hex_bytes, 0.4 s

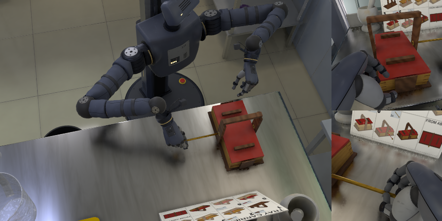R 107 1477 668, 46 88 9, 20 0 -98, 0, tips 18 37 107, 19 54 109, 6 45 62, -10 43 56, -22 42 51. L 343 1444 906, -47 82 -33, -37 16 92, 18, tips 15 -24 124, 15 -70 125, 6 -44 74, -10 -40 66, -21 -39 59. Base. Camera 2396, 1 87 49, 100 -1 0

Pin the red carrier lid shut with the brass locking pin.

8948008518067D5803FF8800800800800800800800800800800800800800800800800800800800800800D06800800800800800800800800800800800800800800800800800800
